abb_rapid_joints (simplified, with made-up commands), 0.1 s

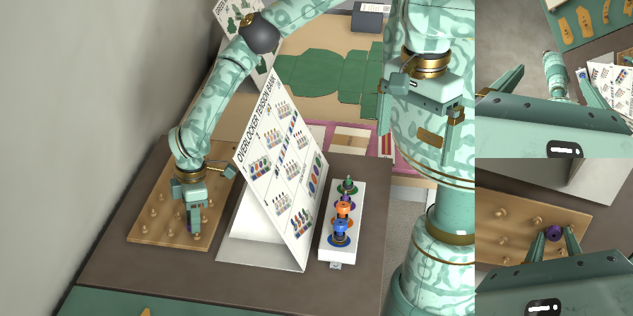R joints 36 45 -65 63 82 -70 -117, 408 -401 31, -1 -1 -100, 45 89 -1, 37. L joints 115 35 -103 111 -103 102 -139, 389 134 467, 0 0 -100, 0 -100 0, 110. Torso joints 547. Base. Camera 1264 729 1080, -56 -64 -53, -75 66 -1
T_ROB_R: MoveAbsJ [35.6,45.2,-64.9,63.2,81.9,-69.6,-117.1], v10, fine, tool0;
T_ROB_R: g_MoveTo 37.0;
T_ROB_L: MoveAbsJ [115.3,35.4,-103.2,111.1,-102.8,101.8,-139.1], v10, fine, tool0;
T_ROB_L: g_MoveTo 110.0;
Set_torso [547.3];
Set_base [0.0,0.0,0.0];

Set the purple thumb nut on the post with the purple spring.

T_ROB_R: g_MoveTo 21.0;
Set_base [0.1,-0.2,0.0];
